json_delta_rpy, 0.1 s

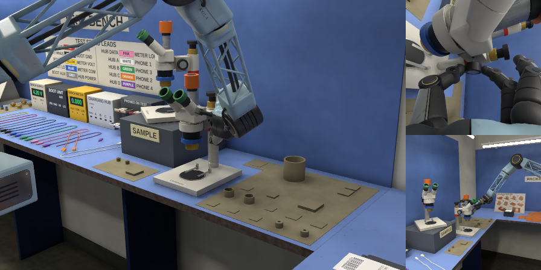R 901 -36 201, 64 71 -29, 46 -6 88, 33, tips 0 -30 175, 30 94 176, 0 26 177, -30 95 176. Base. Camera -323 -855 599, 78 56 -29, 58 -82 -2

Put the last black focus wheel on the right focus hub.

{"arm": {"position": {"x": 0.2, "y": 2.0, "z": -0.1}, "grip": 0.12}}
